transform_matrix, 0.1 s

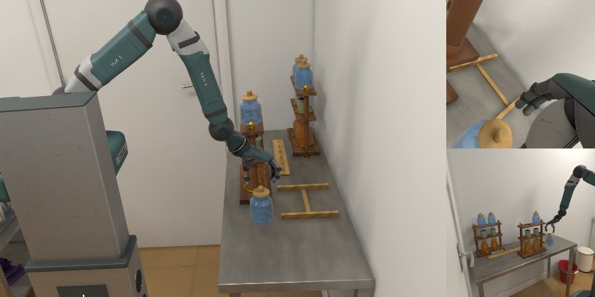R 197 -491 166, 0 0 -100, 24 -97 0, 67, tips 15 5 124, 24 88 125, 7 88 126. Base. Camera -968 -463 847, 90 6 -43, 3 -100 -9
matrix: 0.972 0.237 0.003 0.197 0.237 -0.972 -0.004 -0.491 0.002 0.004 -1.000 0.166; gripper: 0.067; thumb: 0.015 0.005 0.124; index: 0.024 0.088 0.125; middle: 0.007 0.088 0.126
base: 0.000 0.000 0.000

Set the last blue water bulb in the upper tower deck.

matrix: 0.971 0.237 0.001 0.198 0.237 -0.971 0.005 -0.490 0.002 -0.004 -1.000 0.145; thumb: 0.015 0.006 0.124; middle: 0.006 0.088 0.126
